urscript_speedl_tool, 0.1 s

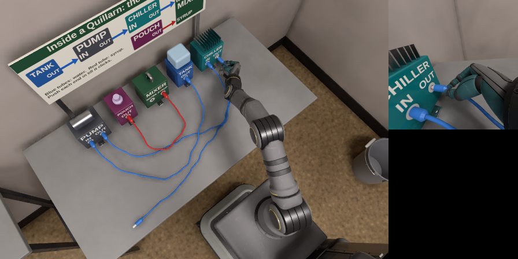R 157 1089 724, -52 52 68, 79 -1 61, 0, tips 14 30 105, 14 46 106, 6 37 57. Base. Camera 1139, 2 94 35, 100 -2 0

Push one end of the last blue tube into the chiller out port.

speedl(in_tool([0.002, -0.002, 0.009, 0.02, 0.67, 0.01]), a=5)
rq_move(253)
set_thumb([0.000, 0.000, 0.000])
set_index([0.000, 0.000, 0.000])
set_middle([0.000, 0.000, 0.000])
set_base([0.000, 0.000, 0.00])
